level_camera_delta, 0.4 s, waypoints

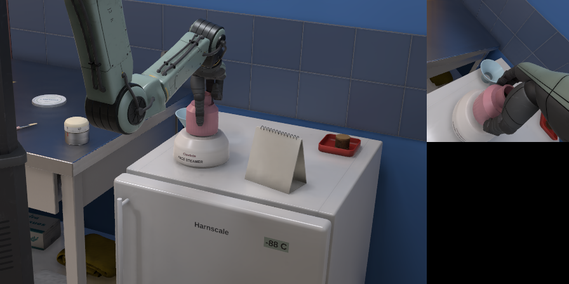R -11 602 1702, 0 100 0, 11 0 99, 75, tips 19 7 149, 31 101 150, 8 101 149, -13 51 67. Base. Camera 731, 1 37 93, 100 -3 0

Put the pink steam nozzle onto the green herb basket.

R501502500500558500485t502542493i498478497m500480495r500500500
